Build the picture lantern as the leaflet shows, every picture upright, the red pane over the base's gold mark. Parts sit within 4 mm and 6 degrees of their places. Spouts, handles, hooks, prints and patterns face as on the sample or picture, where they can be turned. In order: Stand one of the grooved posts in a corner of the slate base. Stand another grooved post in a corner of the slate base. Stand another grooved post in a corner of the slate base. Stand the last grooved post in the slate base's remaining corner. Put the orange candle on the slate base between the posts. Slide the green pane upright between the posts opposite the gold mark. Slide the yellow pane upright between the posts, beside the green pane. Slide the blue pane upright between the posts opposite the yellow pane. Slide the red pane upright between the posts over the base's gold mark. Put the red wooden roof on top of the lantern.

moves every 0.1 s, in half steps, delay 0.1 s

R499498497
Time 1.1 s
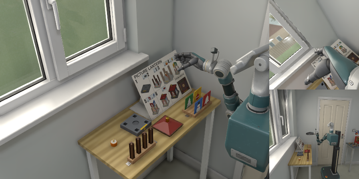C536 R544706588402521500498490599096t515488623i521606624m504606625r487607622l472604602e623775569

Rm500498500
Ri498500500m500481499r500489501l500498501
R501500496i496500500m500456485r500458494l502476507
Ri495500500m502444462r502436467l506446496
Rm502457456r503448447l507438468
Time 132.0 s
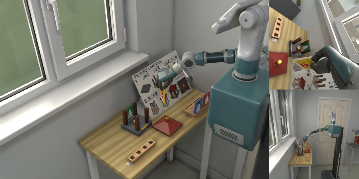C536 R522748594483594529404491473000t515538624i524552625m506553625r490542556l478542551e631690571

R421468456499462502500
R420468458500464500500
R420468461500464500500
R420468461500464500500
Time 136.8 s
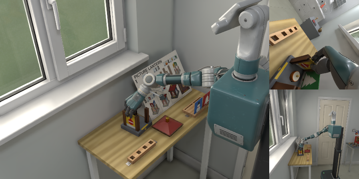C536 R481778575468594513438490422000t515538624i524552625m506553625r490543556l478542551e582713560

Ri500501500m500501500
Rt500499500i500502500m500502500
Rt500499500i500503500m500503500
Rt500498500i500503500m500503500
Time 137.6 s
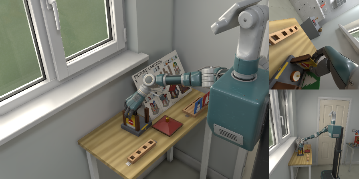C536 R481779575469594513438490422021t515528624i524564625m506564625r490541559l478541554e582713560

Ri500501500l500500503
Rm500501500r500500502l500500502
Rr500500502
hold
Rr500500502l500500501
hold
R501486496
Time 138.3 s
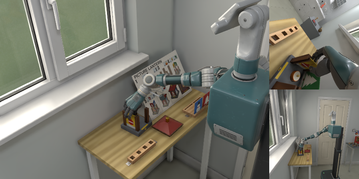C536 R481779575469594513438490422021t515529624i524565625m506565625r490541565l478540558e582713560

R501466496r500500501l501499501e509484516
R510448500500506500500
R527444506500514500500
R550458512500522500500
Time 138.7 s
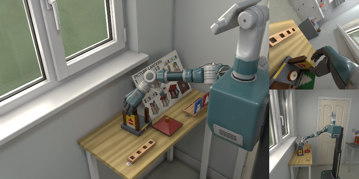C536 R484770576469594515434490425021t515529624i524565625m506565625r490541566l479539560e588709565

R568482517500532500500
R579498519500538500500
R580504520500538500500
R579504522500538500500
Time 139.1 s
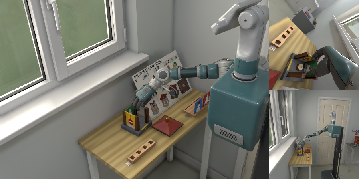C536 R499769581474594522418491444022t515529624i524565625m506565625r490541566l479539560e608706568

R578506521500540500500
R578504521500540500500
R579504519500540500500
R579504522500538500500
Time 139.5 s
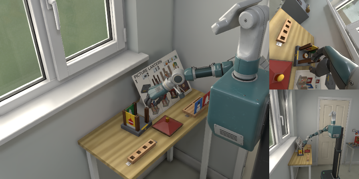C536 R516770586482594529405491470022t515529624i524565625m506565625r490541566l479539560e625702568

R579506522500538500500
R579506522501540498500
R578506521501540498500
R576504523500540500500
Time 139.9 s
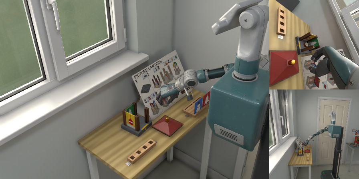C536 R531771591490594533401491494022t515529624i524565625m506565625r490541566l479539560e635701565

R578504524500540500500
R579504522501540498500
R578504524501540498500
R576506523500538500500
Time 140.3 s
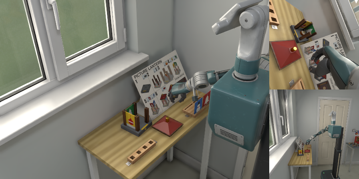C536 R548772596500594534403492523022t515529624i524565625m506565625r490541566l479539560e646699561

R576506523500538500500
R578506524500540500500e530472491
R578504524500540500500e526470494
R575508524501538498500
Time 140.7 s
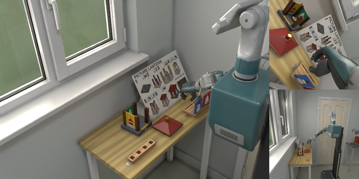C536 R567774603511594533415491552022t515529624i524565625m506565625r490541566l479539560e655693557

R572516522501538498500
R556524516501530498500
R530530509500516500500
R511534502
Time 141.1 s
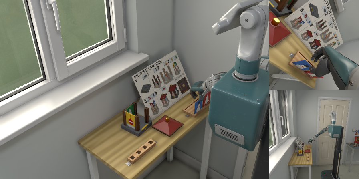C536 R579777606518594530427492568022t515529624i524565625m506565625r490541566l479539560e658692556

R501532498
R501524496
hold
hold
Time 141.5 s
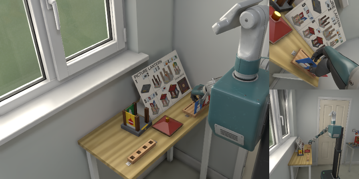C536 R579784607518594530428492569022t515529624i524565625m506565625r490541566l479539560e657697553

R499498497
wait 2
Rt500504500i500495500m500496500
R498500499501502498500
Rt500504500i500495500m500495500
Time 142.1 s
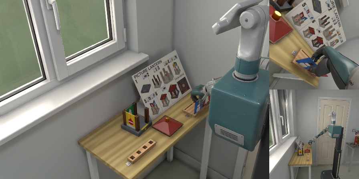C536 R579784607518594530428492569018t515530624i524563625m506564625r490541566l479539560e657698553

Rt500503500i500495500m500495500
Rt500503500i500495500m500495500
Rt500503500i500495500m500495500
Rt500503500i500495500m500495500
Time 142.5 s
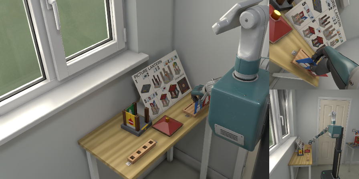C536 R579784607519594530428492569008t515534624i524557625m506558625r490541566l479539560e657698553

Rt499504500i500495500m500495500
Ri500496500m500495500
Rt499500500i499499500m500499500
Rt501507498i498497498m500498498r500500499l500500499
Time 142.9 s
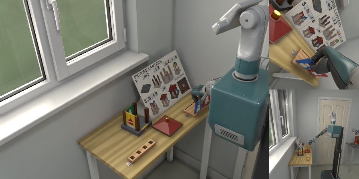C536 R579784607519594530428492569002t515536625i524552626m506553626r490541566l479539560e657698553

Rt502513495i498494497m500495497r500500497l500500497
Rt502517493i498492496m499493496l501500497
Rt502516494r500500497
R499494497i498491497m499492496r500500497l501501497
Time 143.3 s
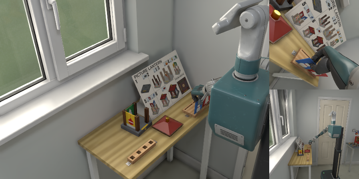C536 R579784607519594530428492569000t515538624i523552625m506553625r490540563l479539557e657698553

R499478497
R499458497r500500497
R494444491500496500500i498492497r500500497l500500498
R484442484500490500500
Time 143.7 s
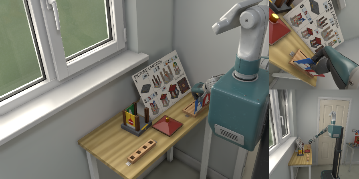C536 R579778607518594530428492569000t515538624i524551625m506552625r491540560l479540554e657695554

R464454471500480500500r499501497l500500498
R449470461500470500500
R441480455500464500500
R441482458500462500500m499493497r500501499l500501499
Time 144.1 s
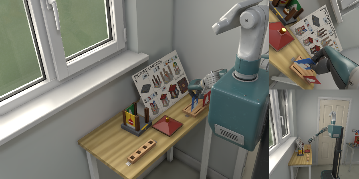C536 R571770601513594533418492556000t515538624i524551625m506552625r490541557l479540552e658688557

R441482462500462500500
R441480465500462500500
R439480469500464500500r500501499l500501499
R441480470500464500500
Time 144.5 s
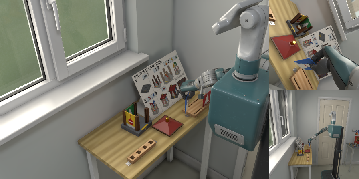C536 R556766593503594535404492529000t515538624i524551626m506552625r490542556l478541551e654690559

R440480474501464503500
R441480477501464503500
R441480480500464500500
R441480484500462500500
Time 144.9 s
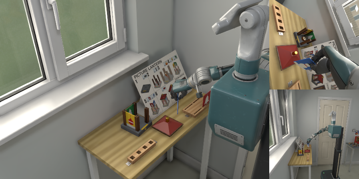C536 R543762588493594535400492503000t515538624i524551626m506552625r490543556l478542551e648692563

R440480486500462500500
R440480489500464500500
R439480490500464500500
R438480495500464500500
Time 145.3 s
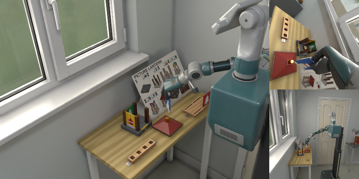C536 R530758586484594531403492476000t515538624i524551626m506552625r490543556l478542551e639694567

R439480497500464500500
R438480499502462501500
R436478502502462501500
R435478507500464500500
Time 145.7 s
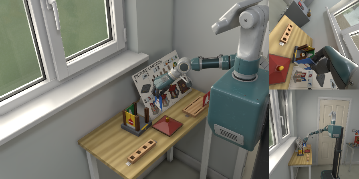C536 R516754587476594526413492451000t515538624i524551626m506552625r490543556l478542551e626698570

R434478511500464500500
R435480514502462501500
R436480517502462501500
R438484516503466499500
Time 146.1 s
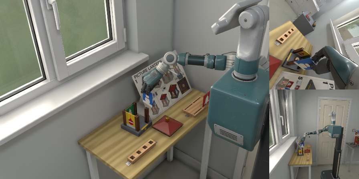C536 R504751590470594520427491432000t515538624i524551626m506552625r490543556l478542551e612701571

R456500511503476499500
R478516504500488500500
R497516501500496500500
R501506498
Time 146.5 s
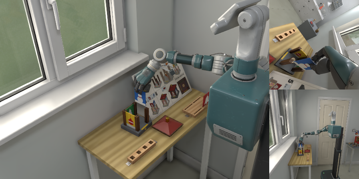C536 R495752592468594515439491422000t515538624i524551626m506552625r490543556l478542550e596702570

hold
hold
hold
R501500496500498500500
R501502496497496501500
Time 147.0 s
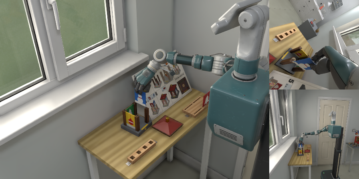C536 R495752592468593515438492422000t515538624i524551626m506552625r490543556l478542550e596702570

R501502496497496501500
hold
hold
hold
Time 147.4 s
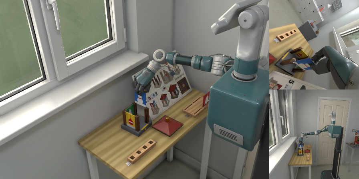C536 R495753592467594513440490420000t515538624i524551626m506552625r490543556l478542550e595703570

hold
R501504496
R501508496501498498500
R501510496
R502508497500500500500
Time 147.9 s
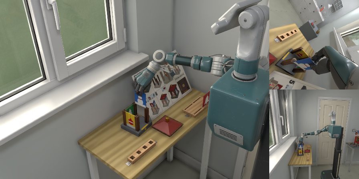C536 R495755591468594513441491420000t515538624i524551626m506552625r490543556l478542550e594703569

R502506497
hold
hold
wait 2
R501514498
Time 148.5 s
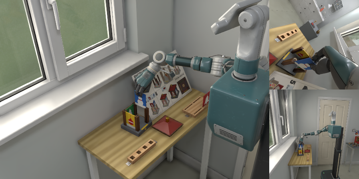C536 R496756591468594513441491420000t515538624i524551626m506552625r490543556l478542551e595703569

R501530498
R499542497e486510493
R499548497
R499550497
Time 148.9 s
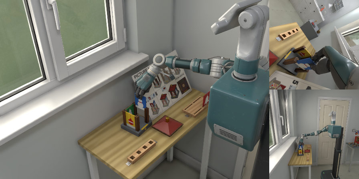C536 R496761592468594513441490420000t515538624i524551626m506552625r490543556l478542550e593705568

R502552497
R501546498
R499540497
R499530497
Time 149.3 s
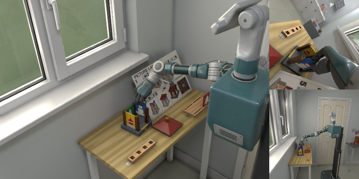C536 R495773592468594513441490420000t515538624i524551626m506552625r490543556l478542550e589709565

R502522497
R502518497
R499516497t501515494m500493496
R499510497
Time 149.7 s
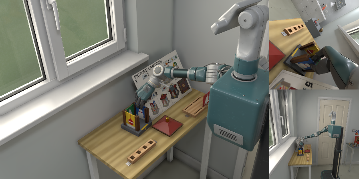C536 R495778592467594513441490420000t515538624i524551626m506552625r490543556l478542550e587711563

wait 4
Rt500508498i499496499m500497499
Rt500500501i500499500m500499500
Rt500499500i500501500m500501500
Rt500499500i500502500m500502500
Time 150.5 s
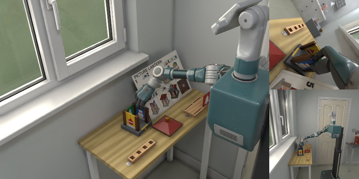C536 R495779592467594513441490420000t515537624i524552626m506552625r490543556l478542550e586711563

Rt500498499i500503500m500503500
Ri500503500m500503500
Rt500491500i500512500m500510500r500500503l500499503
Rm500510500r500499504
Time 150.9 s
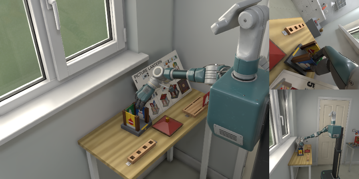C536 R495779592468594513441490420006t514535624i524555626m506556625r490543556l478542551e586711563

Rt501495500r500498507l501498506
Rt501499500l500499503
Rr500500504
Rr500500502l500500502
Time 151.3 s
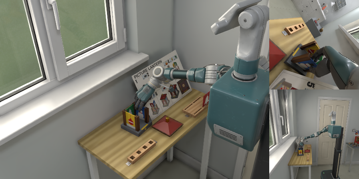C536 R495779592468594513441490420022t515528624i524565626m506565625r490540563l478540556e587711563

Rr500500502
Rr500500502
Rr500500502l500500502
hold
R501488496l501500501
R501468496
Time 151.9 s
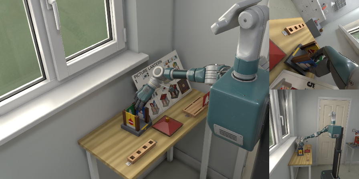C536 R495779592468594513441490420022t515528624i524566626m506565625r490541566l478540559e587711563

R510450500500504500500l501499501
R525444505499512497500e549478524
R545456511498522496500
R562478515495530497500
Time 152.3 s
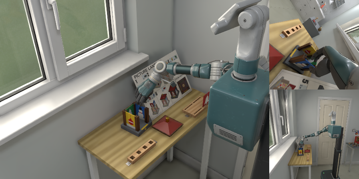C536 R499770593470594515436491424022t515528624i524566626m506565625r490541566l479539560e593709566

R573498518493536496500
R574502519493536496500
R573502520495536497500
R573504520493536496500
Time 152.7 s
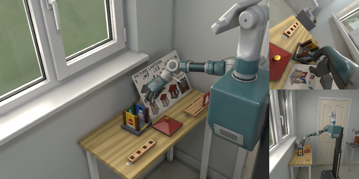C536 R516769598478596518417491445022t515528624i524566626m506565625r490541566l479539560e615706568

R574504519493538496500
R573504520493538496500
R575504522494536498500e563470497
R575504522494536498500e557466498
